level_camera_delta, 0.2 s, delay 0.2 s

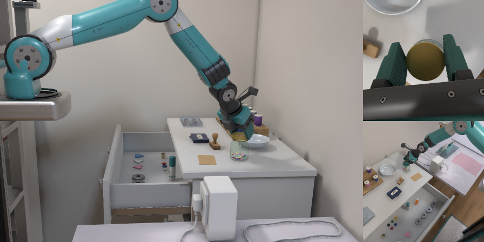R 206 316 1166, 42 79 44, 72 0 -69, 49. Camera 1229, 1 24 97, 100 -2 0

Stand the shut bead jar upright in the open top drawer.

R479468508500499500490
